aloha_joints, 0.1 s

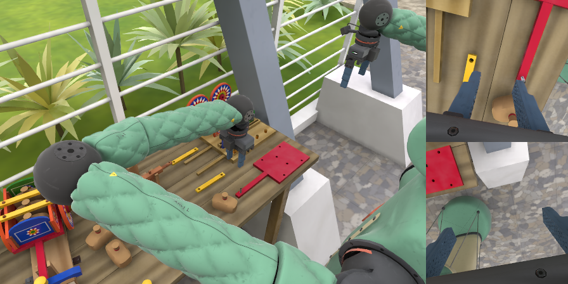R joints 128 86 -96 134 -65 111 -128, 450 -439 302, 0 0 -100, 0 -100 0, 110. L joints 108 28 -106 122 -81 76 0, 587 -22 94, 0 0 -100, -100 0 0, 42. Torso joints 554. Base. Camera 103 526 833, 54 -50 -67, -68 -73 0
[1.878, 0.491, -1.848, 2.125, -1.412, 1.321, 0.007, 0.38, 2.228, 1.503, -1.672, 2.335, -1.142, 1.929, -2.234, 1.00, 0.554, 0.000, 0.000, 0.000]

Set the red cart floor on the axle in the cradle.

[1.857, 0.407, -1.844, 2.130, -1.434, 1.297, 0.100, 0.38, 2.227, 1.504, -1.672, 2.336, -1.143, 1.928, -2.233, 1.00, 0.554, 0.000, 0.000, 0.000]
